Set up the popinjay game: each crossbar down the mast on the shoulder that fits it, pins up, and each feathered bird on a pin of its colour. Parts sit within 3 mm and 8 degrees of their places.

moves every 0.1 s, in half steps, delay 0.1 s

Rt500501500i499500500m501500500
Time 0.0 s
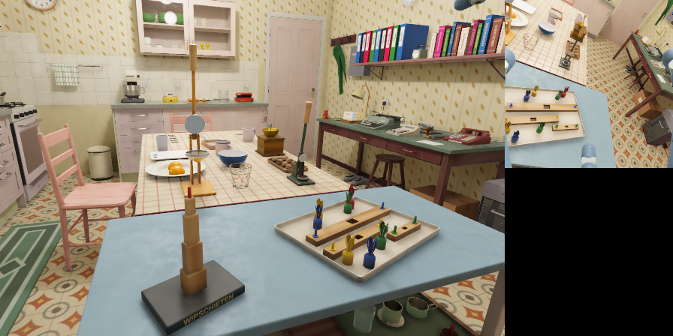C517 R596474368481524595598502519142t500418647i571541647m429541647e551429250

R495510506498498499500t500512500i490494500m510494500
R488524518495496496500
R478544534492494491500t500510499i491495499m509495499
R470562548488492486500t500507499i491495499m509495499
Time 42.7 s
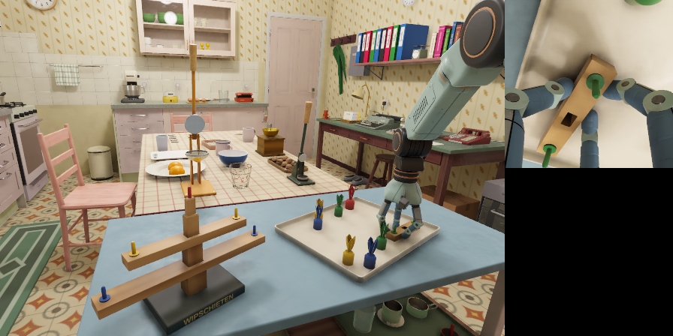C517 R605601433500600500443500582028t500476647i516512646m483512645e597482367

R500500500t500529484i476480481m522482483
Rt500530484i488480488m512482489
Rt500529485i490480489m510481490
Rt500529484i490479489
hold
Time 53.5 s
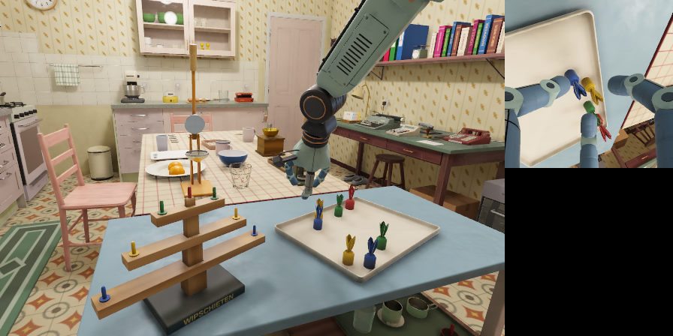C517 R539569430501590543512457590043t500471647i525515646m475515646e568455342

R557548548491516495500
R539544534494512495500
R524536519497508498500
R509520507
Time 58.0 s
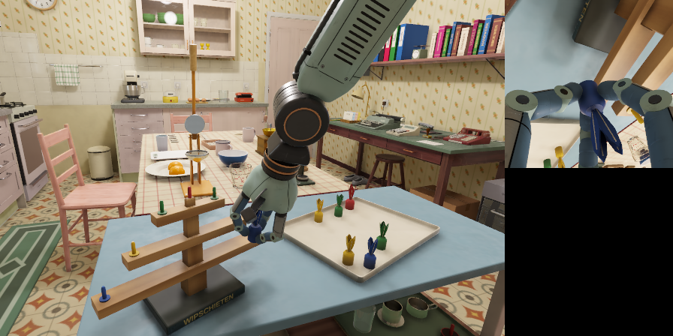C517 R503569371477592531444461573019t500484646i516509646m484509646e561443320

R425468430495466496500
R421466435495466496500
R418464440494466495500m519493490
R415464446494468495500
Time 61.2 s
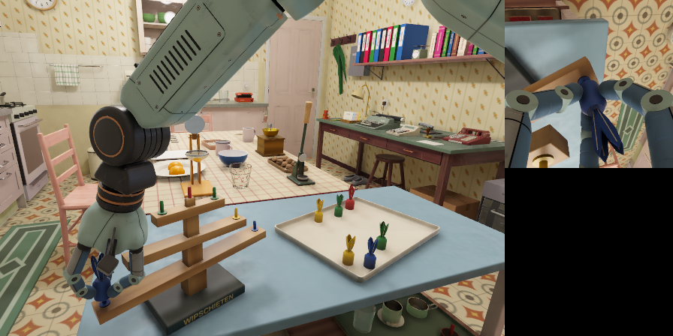C517 R446579345472596504406472520020t500485646i517510646m484510646e528467319

Rt500495500i504502500m496502500
Rt500488500i508505500m491505500
Rt500489501i506504500m493504500
hold
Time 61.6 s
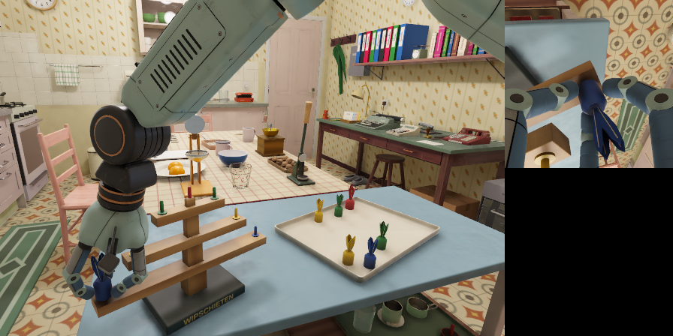C517 R446579346472596504406472520032t500478646i522512646m479513646e528467319

hold
hold
hold
hold
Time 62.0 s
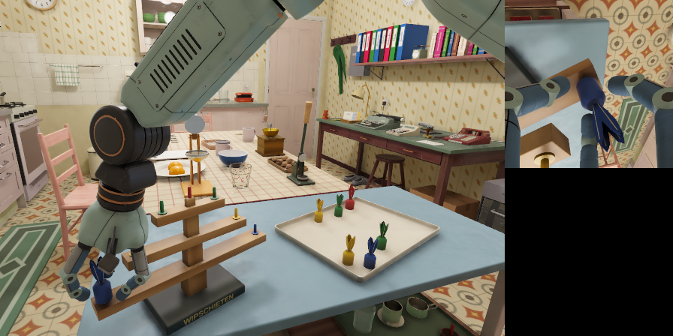C517 R446579346472596504406472520043t500471647i525515646m475515646e528467319

hold
hold
hold
hold
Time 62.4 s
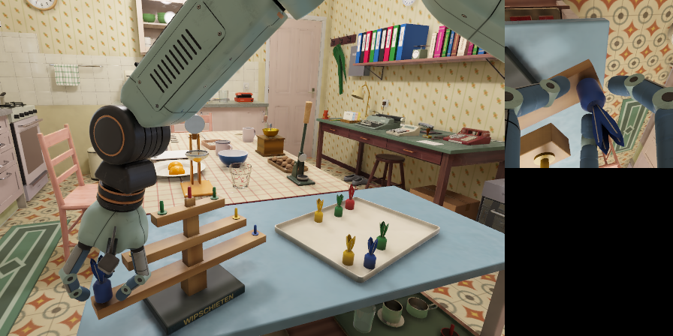C517 R446579346472596504406472520043t500471647i526515646m474515646e528467319

hold
hold
hold
hold
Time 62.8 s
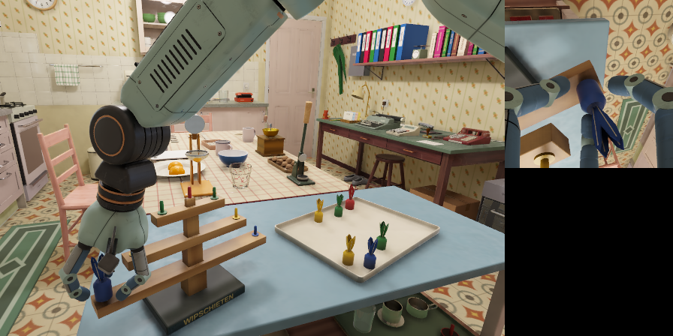C517 R446579346472596504406472520043t500471647i526515646m474515646e528467319

R508484496t500503500i497498500m503498500
R519470492t500504499i496497499m504497499
R526458490t500502500i498498500m502498500
R529454490t500505498i495497498m505497498
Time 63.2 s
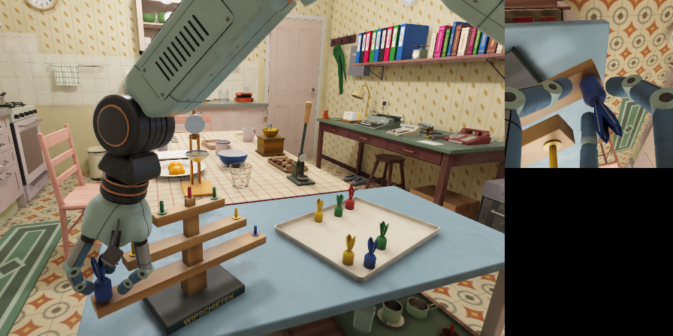C517 R449575344472596504406472520037t500474646i523513646m477513646e531464319

R536442487502500501500t500499501i501501501m499501501
R547434486504500501500t500504499i494497498m506497498
R569438496506500502500t500498501i502501501m498501501
R585450512507502501500
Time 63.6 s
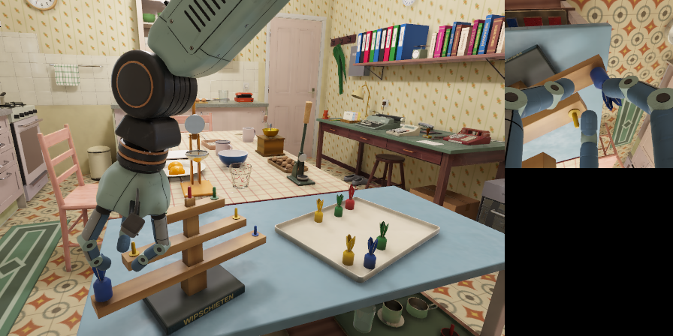C517 R457562342471595506406470519030t500476646i520511645m480512645e540453315

R595470525510502500500
R598486534511502499500i501501501
R599498540511502499500
R596504543512504497500
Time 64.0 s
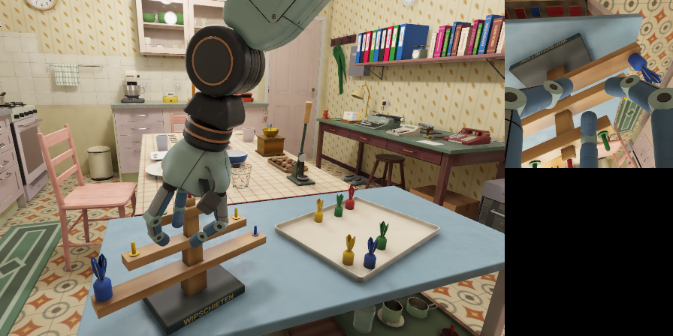C517 R478556348470594514407468518036t500474646i523513647m477513646e556442312

R595510547514504496500
R595514547513504493500
R592516548510504490500
R594516549510504487500
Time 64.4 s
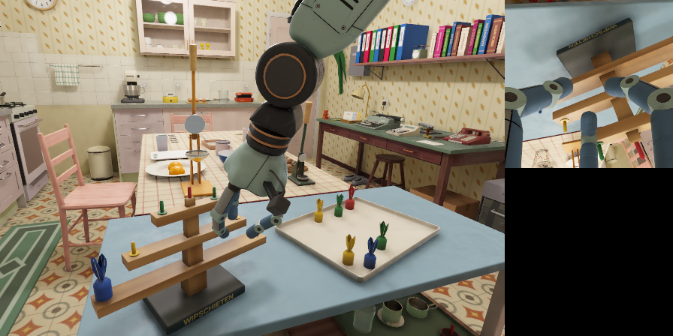C517 R499559358473594523406469517037t500474646i523513647m477513646e566437312

R594516549508504486500
R593516551507504485500
R593516551505504484500
R593518551502504481500
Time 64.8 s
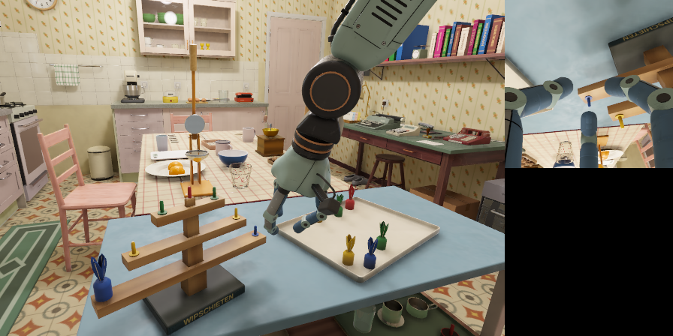C517 R520562369483594529404477518037t500474646i523513647m477513646e572436313

R591518549499504479500
R593516553497504478500
R591516552495504481500
R591520552492504481500
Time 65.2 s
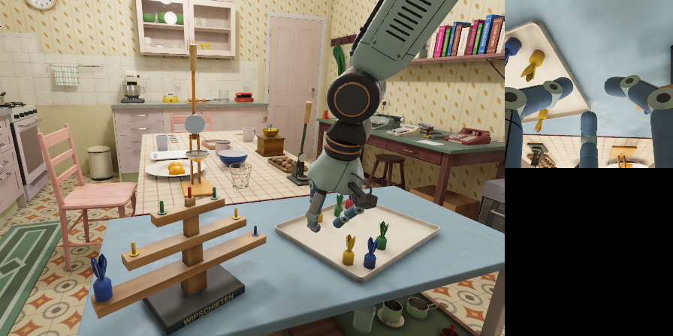C517 R540566380497596528403491521037t500474646i522513647m477513646e574437318

R593522551491504483500
R590524551490502484500
R587528548490502484500
R578534544490502487500
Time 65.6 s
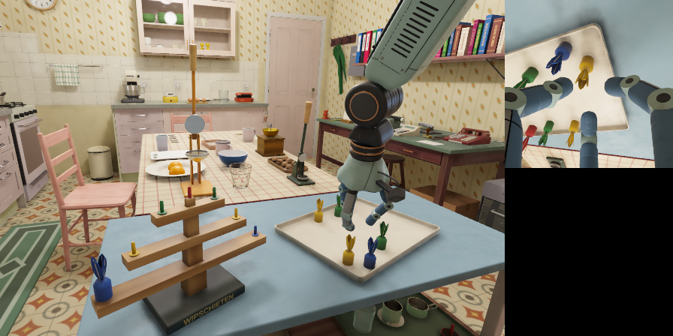C517 R561571390509598520403504523037t500474647i522513647m477513646e576441326

R553534529493502492500
R532532518497502495500
R514520508
hold
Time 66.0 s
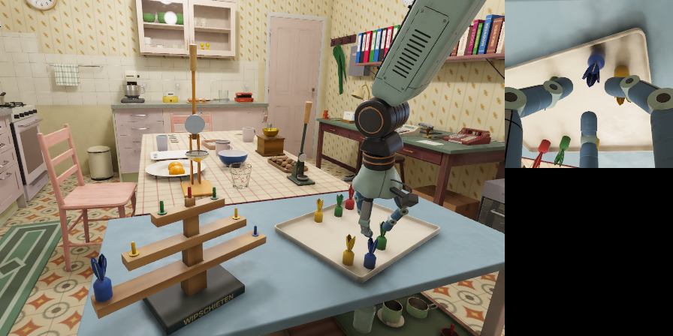C517 R571578396514598515403510524037t500474647i522513647m477513646e578447336

hold
hold
R498514499
R500530497
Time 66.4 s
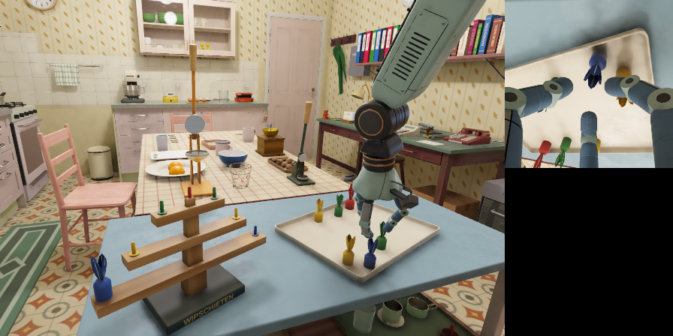C517 R571579396514598516403510524037t500474646i522513647m477513646e578447336

R500542500
R502548501t500505500i495497500m503498500
R502544501
R502532501t500505500i495497500m504498500
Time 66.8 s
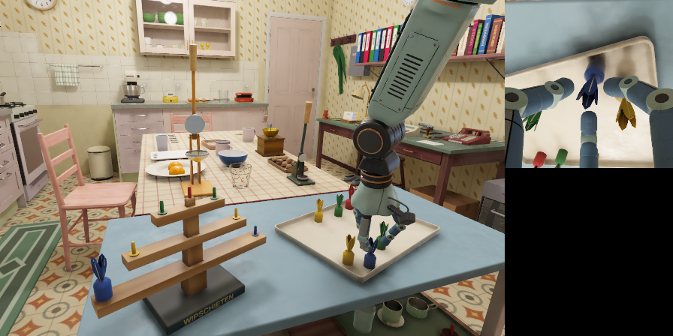C517 R571588396515598515403511524032t500476647i520512647m478512646e576452342

R502516501t500505500i495497499m504498500
Rt500505500i495497499
Rt500505500i495497500m504498500
Rt500505500m504498500
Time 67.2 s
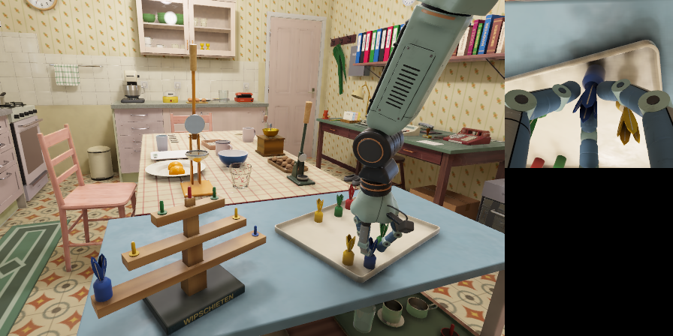C517 R572591396514598516403511524020t500483647i514508646m483510646e575455344

Rt500505500i496498500m504498500
Rt500501500i499500500m504498500
Rt500499500m504497500
Rt500506497i493495496m506496497
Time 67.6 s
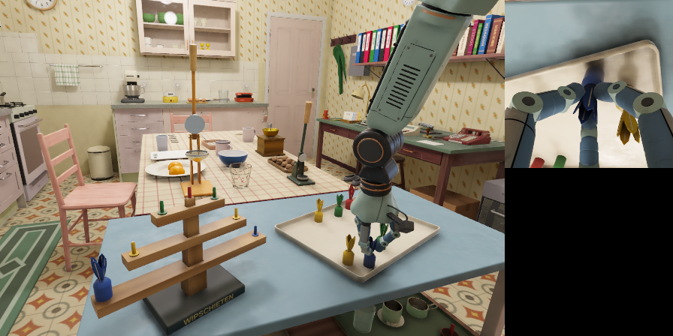C517 R572591396514598516403510524014t500486647i512508647m486508647e575454344

R500498500t500512495i486491492m512493493
R500484500i485492491m512493492
R498466499500498500500t500510495
R494444498507492501500m512494493
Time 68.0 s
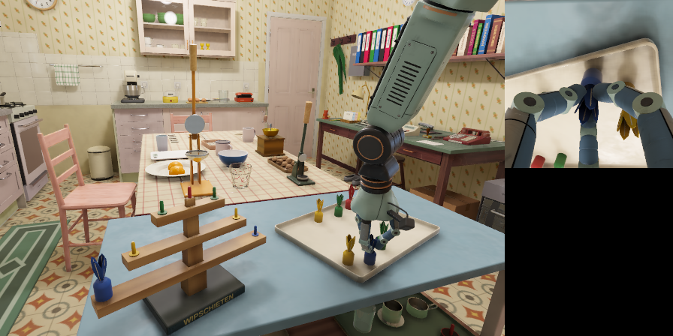C517 R572589396514598516403510523010t500488646i511507646m488506646e576454343

R488428498513484503500t500510495i486492492
R476422499518478504500m513494493
R460426499522476505500t500510495i485491491
R446436498522474505500m514493492
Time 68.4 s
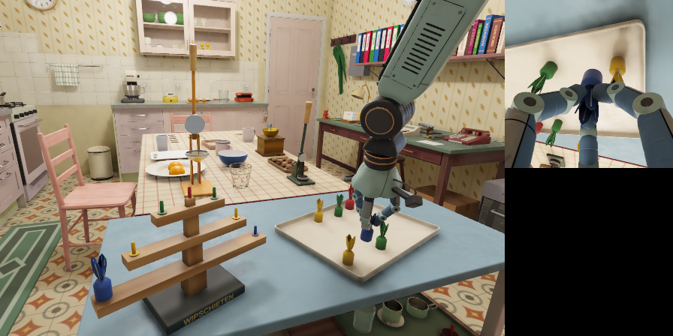C517 R567573396510596528401507512009t500489646i511507646m488507645e578444332

R436446497519472505500t500511494i484491490
R426456500516470505500
R419462502513468503500i483491490m515493492
R416470500507468501500t500511494m515493491
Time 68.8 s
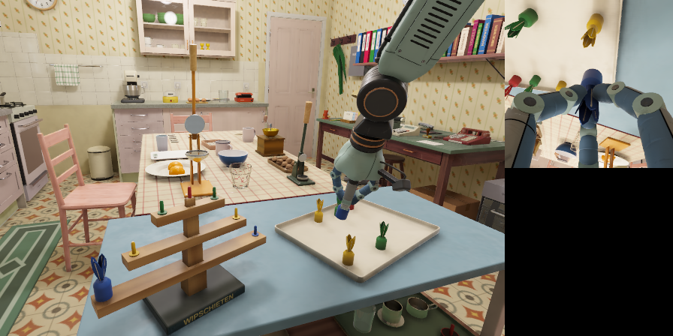C517 R552562396499591542400503491009t500489646i511507646m488507645e578438321

R416476500501468498500i482490489m516493491
R422482502494472495500t500512494
R428486504489476494500t500512493i481490488m517492490
R425488504485476493500
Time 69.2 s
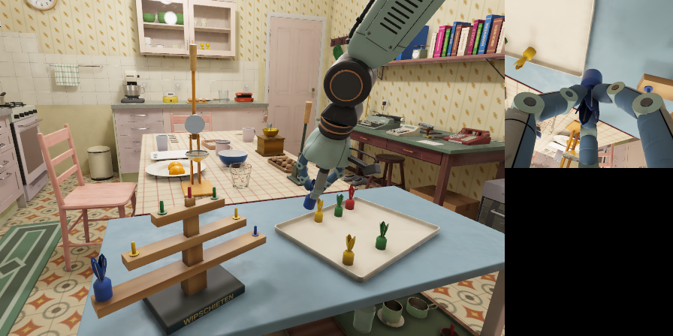C517 R535557396492591540405506469009t500489646i511507646m488507645e575438320

R419490502482474491500
R419492502480474489500
R421496503480478489500
R426504503482482488500
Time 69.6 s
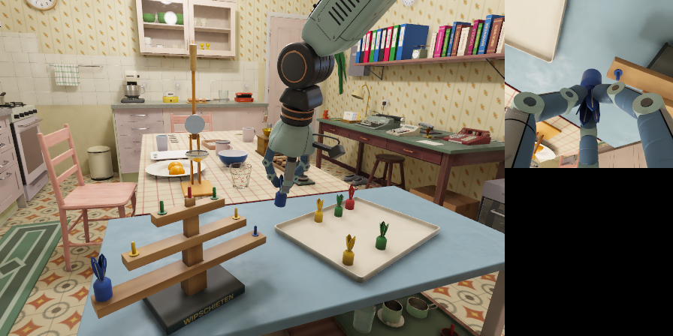C517 R518555397493596526413507451009t500490645i510507646m488507645e568443325

R438514502485484490500
R456522501489488494500
R473526502492492497500m518493490
R489518501497496498500
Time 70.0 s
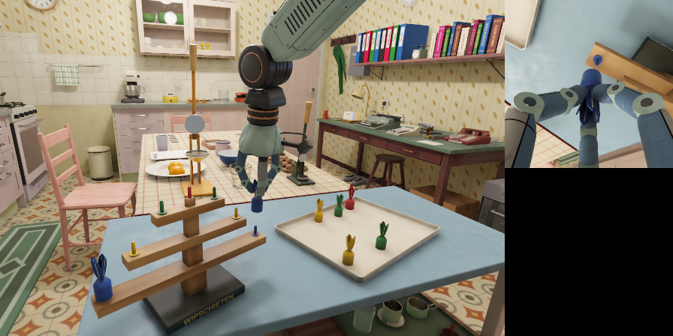C517 R506558396498599515419507442009t500490645i510507646m488507645e558451332

hold
hold
hold
hold
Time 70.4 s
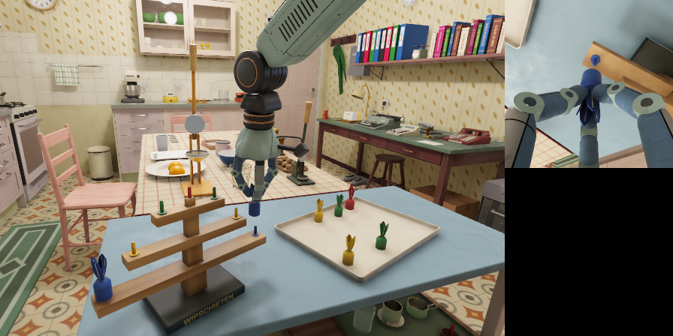C517 R505560397499599514420507441009t500490645i511507646m488507645e556453333

R503510502494498501500
R505520504492496501500
R505526504492496501500t500511494i480490487m518493490
R502528501493496499500
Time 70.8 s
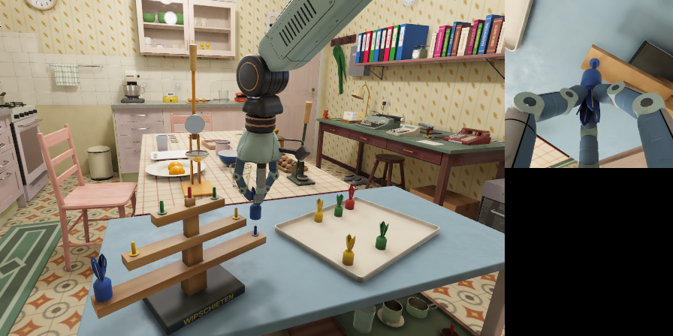C517 R506563397498599510421505439009t500490645i510507646m488507645e556455335

R502526501
R500522500
R500518500
R500520500
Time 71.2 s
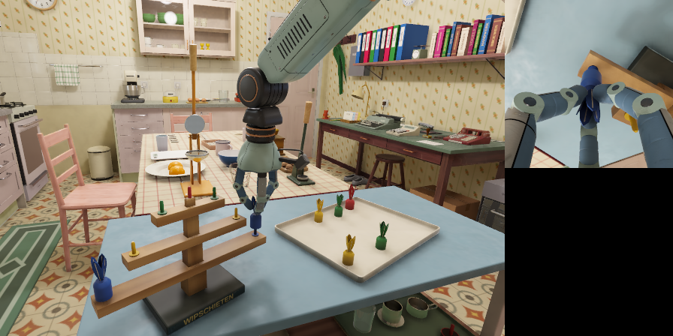C517 R506568397498600507422503438009t500490645i510507646m488507645e555458337

R500520500
R500518500
R500510500m519494490
hold
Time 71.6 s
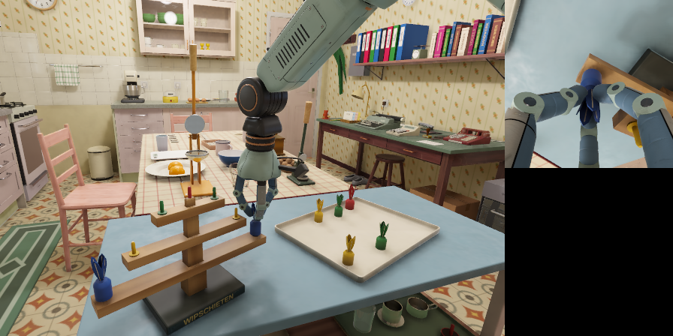C517 R506572397498600507422503438009t500490645i510507646m488507645e554459339

hold
Rt500506497i489495494m510497495
R500498500t500499500i499500500m500499500
Rt500498500i502501500m498501500
R500496500t500496500i503502500m497502500
